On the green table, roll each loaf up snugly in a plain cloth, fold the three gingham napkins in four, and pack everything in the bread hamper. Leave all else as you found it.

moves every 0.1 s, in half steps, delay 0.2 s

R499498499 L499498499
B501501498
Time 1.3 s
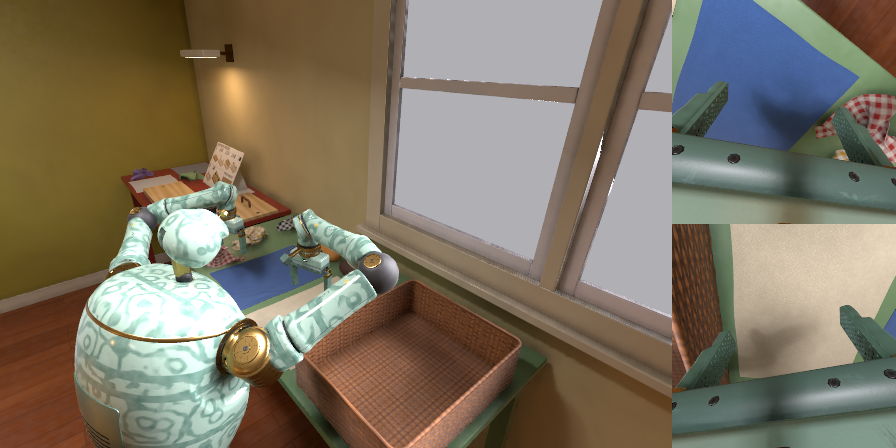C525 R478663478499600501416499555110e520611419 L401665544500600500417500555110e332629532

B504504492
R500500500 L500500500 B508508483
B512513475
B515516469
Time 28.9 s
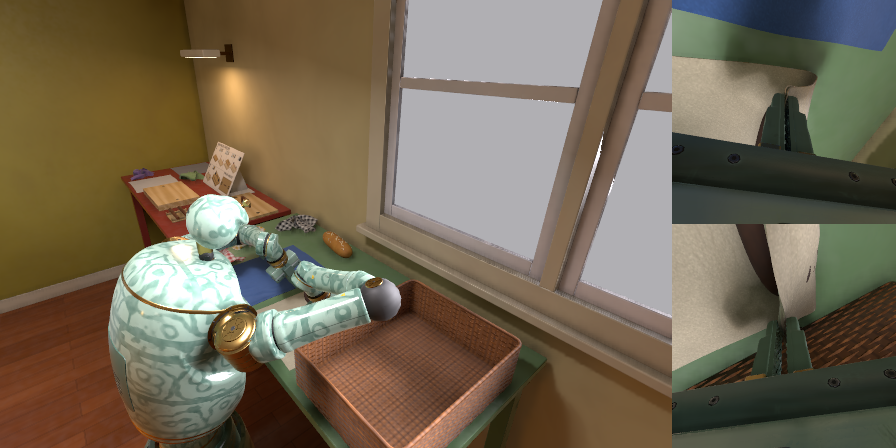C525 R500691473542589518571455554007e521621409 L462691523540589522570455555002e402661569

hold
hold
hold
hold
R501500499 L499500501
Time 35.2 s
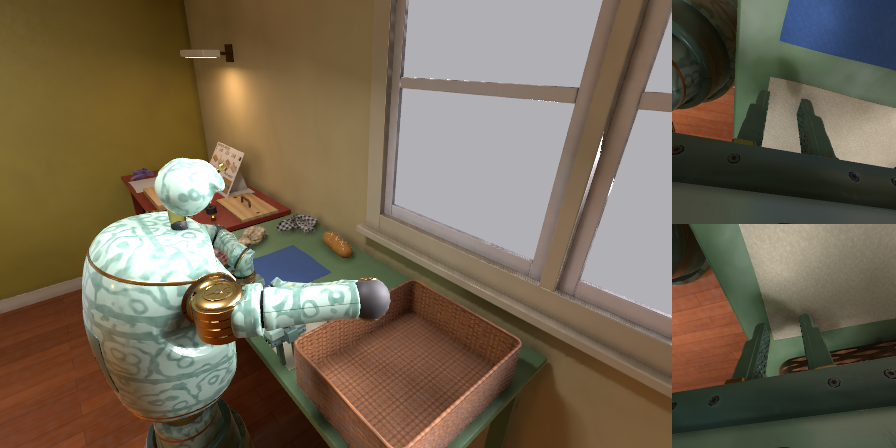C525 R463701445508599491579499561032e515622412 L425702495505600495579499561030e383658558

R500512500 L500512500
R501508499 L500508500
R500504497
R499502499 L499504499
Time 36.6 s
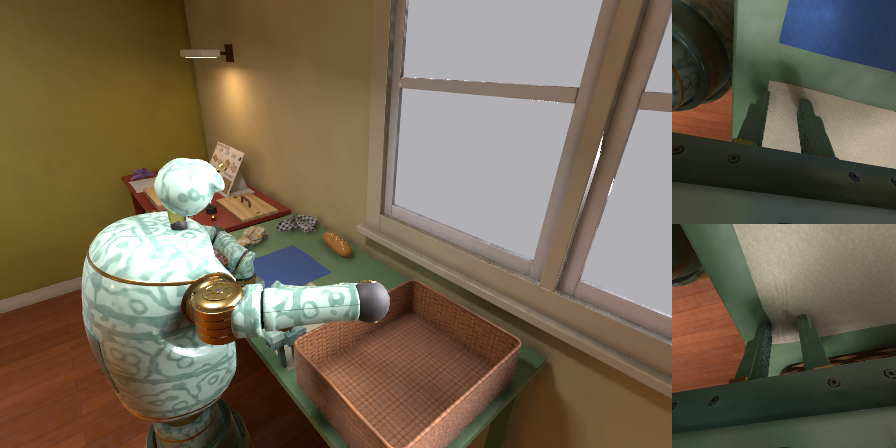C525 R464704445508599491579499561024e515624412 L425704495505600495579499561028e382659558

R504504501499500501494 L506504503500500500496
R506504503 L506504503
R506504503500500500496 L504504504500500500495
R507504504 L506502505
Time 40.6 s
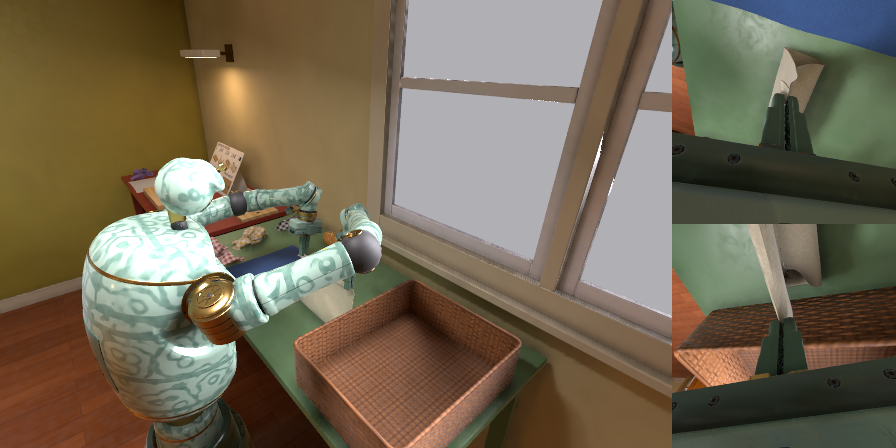C525 R508662479491597477578521559002e510597420 L470663529488598482578521559002e407624558

R539530528 L537530531
R538534527 L537534528
R535538527503500497500 L534538528503500497500
R532542524504500496500 L531544526504500496500
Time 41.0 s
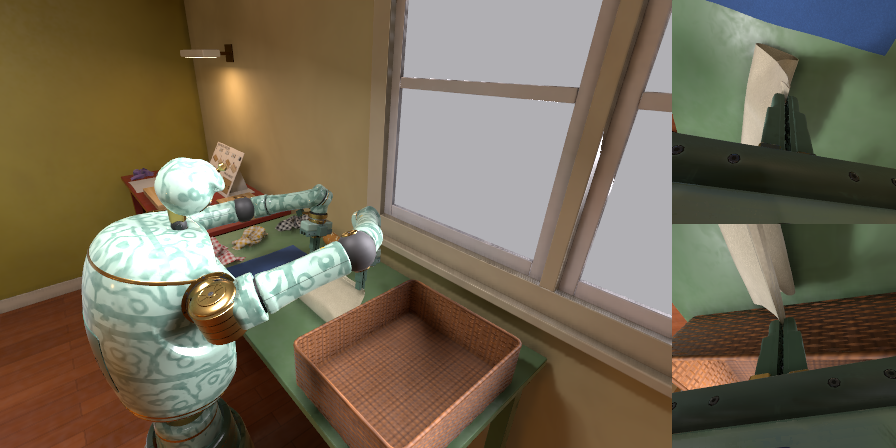C525 R517668486491597477578522559002e508601428 L478668536488597481578521559002e413628553

R528548520503500494500 L528548523507500495500
R523552516503500494500 L523550519507500495500
R517556511503498494500 L515554514505500494500
R510556507504498493500 L507556510505500494500
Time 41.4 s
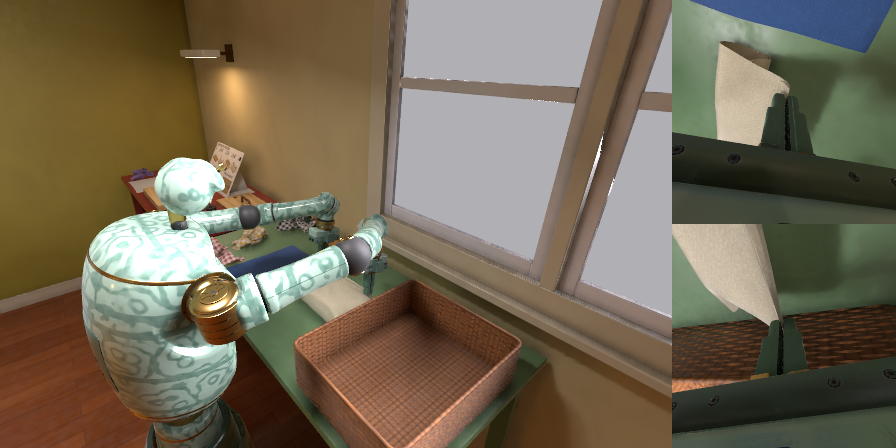C525 R523678491493597479578519559002e506608435 L485678541490598484578518560002e418633548

R503558503505500494500 L503560506505500494500
R500560497507500493500 L500560500507500493500
R497560494505500491500 L494558497507500493500
R491554492504500493500 L490554496507500493500
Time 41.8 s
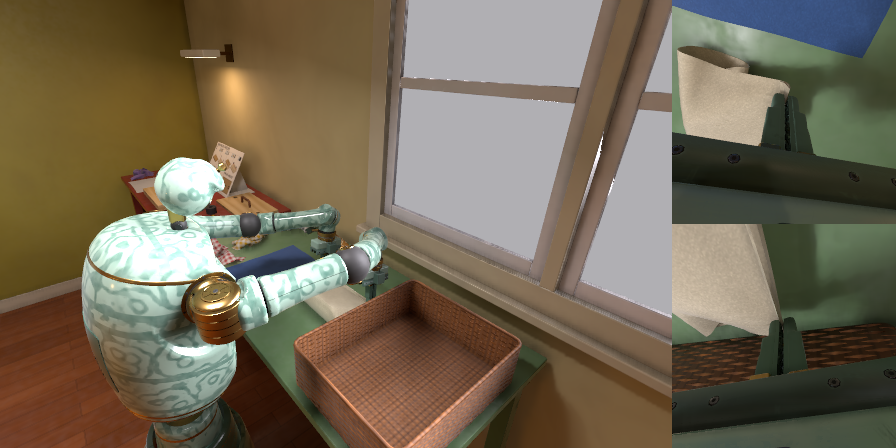C525 R525690493497598482579514560002e506616437 L487690543494599486579513560002e418640545

R488542492504500496500 L488542495
R488528492504500496500 L490528493504498496500
R493512493 L493514496
hold
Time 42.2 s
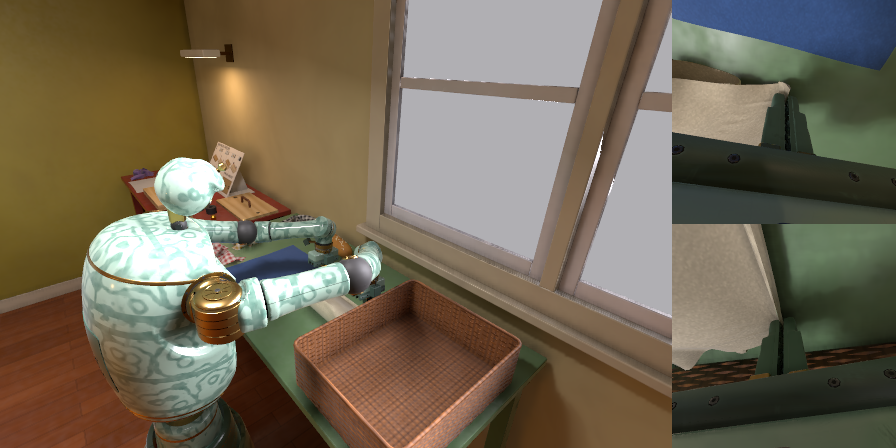C525 R524700492501599485579508561002e507621434 L486701541498599489579508560002e414648546

hold
hold
R500500497500500500510 L499500501501500501510
R501500499500500500507 L499500501501500501508
hold
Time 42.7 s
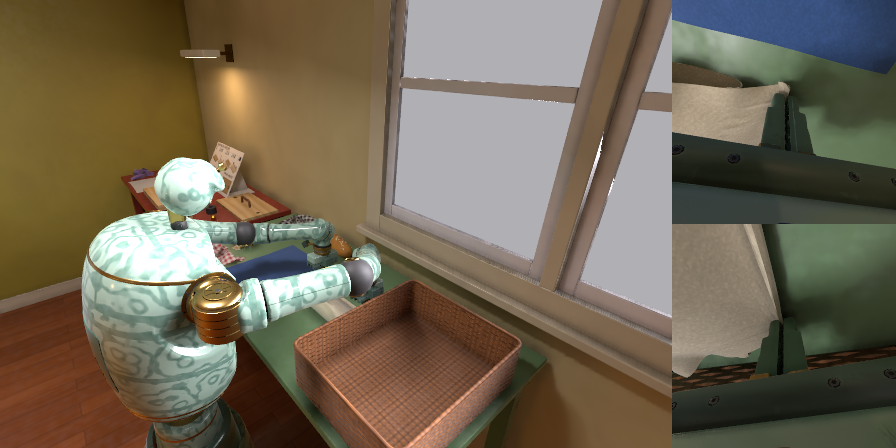C525 R523701491502599486579507561002e508622433 L485702541500600490579506561002e413650546

hold
R499498501500500500510 L500498500500500500508
hold
hold
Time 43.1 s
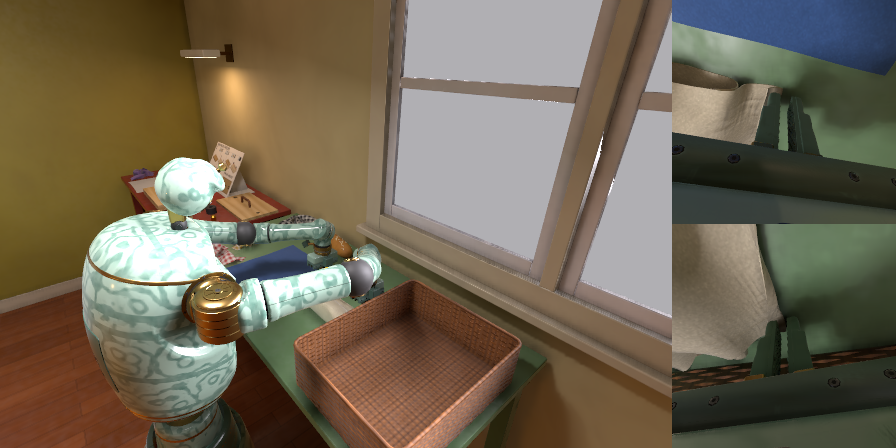C525 R524701491502599486579507561009e508622433 L485702541499600491579507561010e413649546

L500498500
R500498500500500500509 L500498500501500499510
hold
L500498500
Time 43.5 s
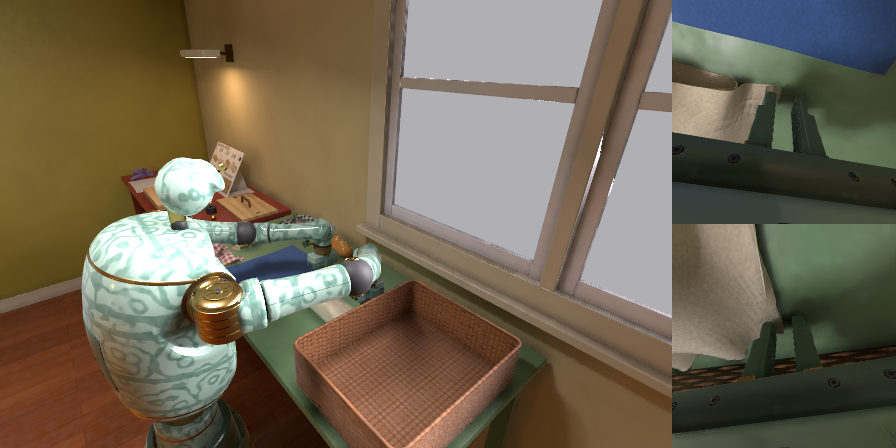C525 R524701492502599486579507561019e508622433 L485702542499600490579507561018e413649546

hold
hold
hold
R504482504500500500503 L503484503500500500503
R509462508500500500513 L507464507500500500511
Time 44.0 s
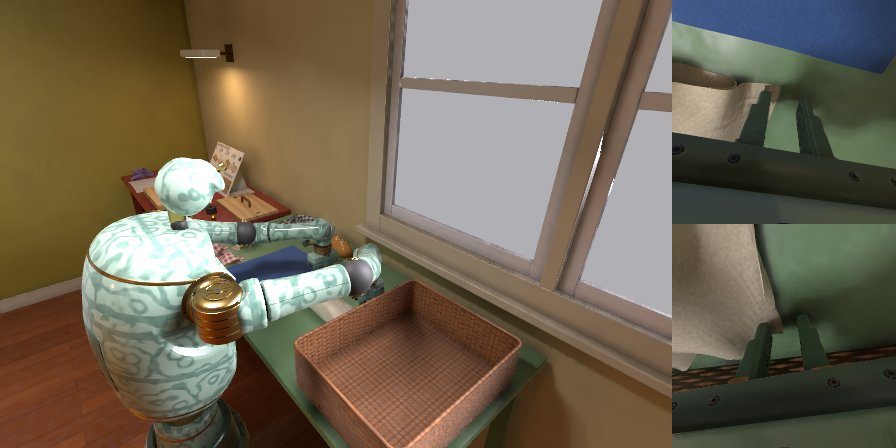C525 R524701492502599486579507561028e508622433 L485701542499600491579506561028e413649546

R505446510503500500500 L506446508501502499500
R496440510508500500515 L499436510503502497511
R481440509514502502500 L484436518506502497500
R466446507517502502515 L468442523507504495511
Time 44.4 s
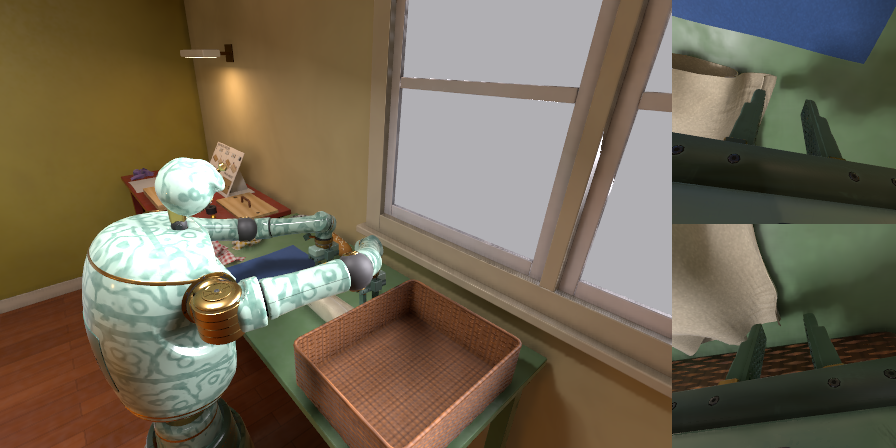C525 R525693493502599487579506561054e508618433 L487693543500600492580505560050e414646547

R458458505517500502500 L459448530507504495500
R452466505519500503512 L453454533507502495512
R445480507520500505500 L452458535507504495500
R438490508521500506508 L450460533506504497512
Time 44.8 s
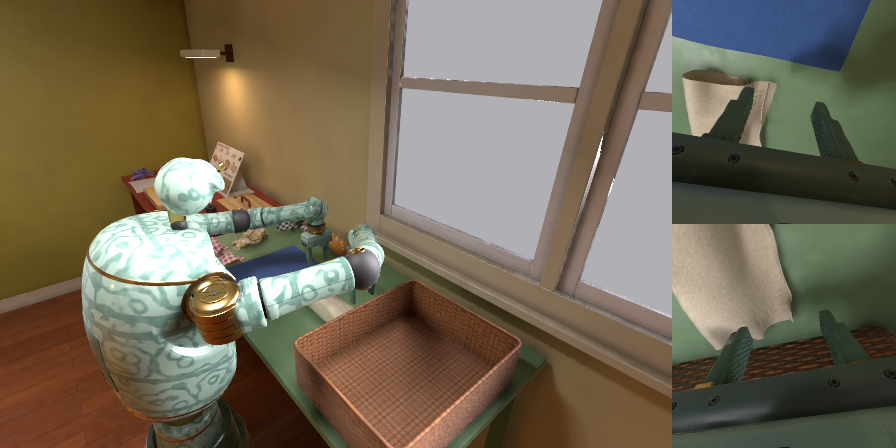C525 R517682495501600500579500561082e511612426 L480681549503600497581499559072e408640554

R432498509521498506500 L450464530507504498500
R428502507521498506508 L450466530507504498510e453490525
R425506507520498508500 L452472532507504498500
R427506509519498506500 L455478529504504498504
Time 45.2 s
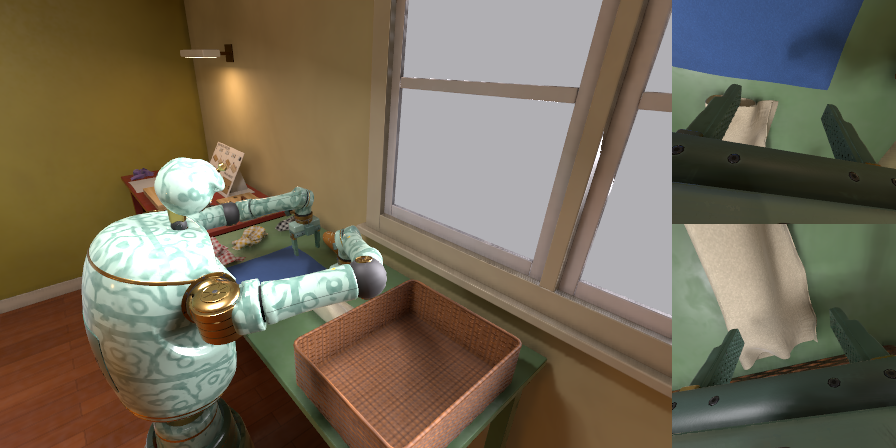C525 R504680497497599516579493561098e513613418 L469673556506600502583493556095e397636562

R442508507514500505500 L465484520504504498500
R463506504510500504500 L477492514
R483504501 L489496506
R494500500501500501503
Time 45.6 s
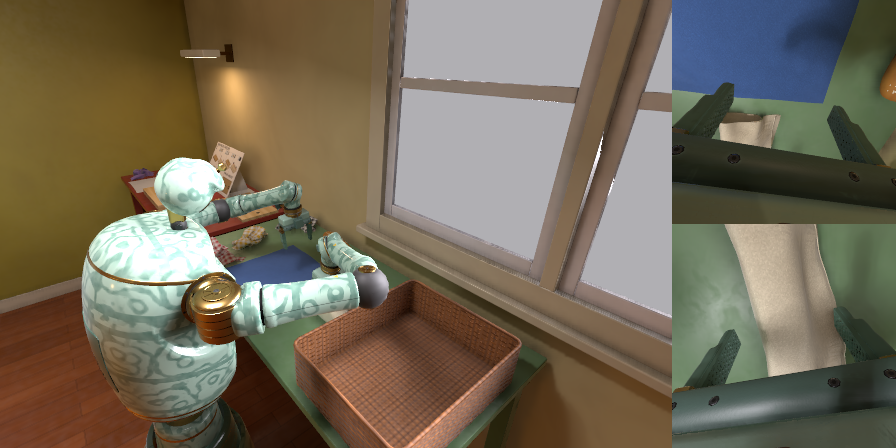C525 R490682498494596528579488560099e515617415 L461669562508599506584490553099e387635566

hold
L499500499
hold
hold
hold
